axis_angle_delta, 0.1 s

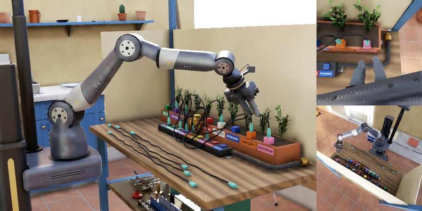R 644 -398 199, 53 -5 -85, 27 -94 22, 20. Base. Camera -290 -1505 505, 44 88 -19, 89 -45 -4

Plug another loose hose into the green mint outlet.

position: -2.3 -0.5 2.1; rotation: -0.58 0.57 0.57 9.1
